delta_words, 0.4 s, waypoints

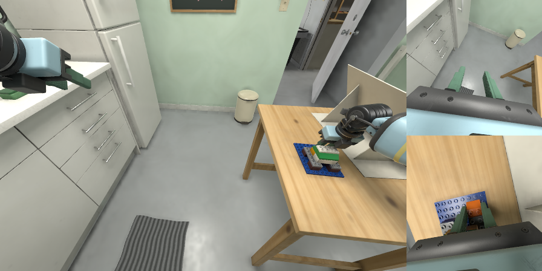R 495 454 434, 4 95 30, 99 0 -14, 31. L -289 139 329, -4 67 74, 100 -2 7, 42. Base. Camera 482, 0 67 74, 100 0 0

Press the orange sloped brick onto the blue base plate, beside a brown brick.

R down 8 tipnear 1 close 10 L right 1 down 1 away 2 tipaway 0 B500500500
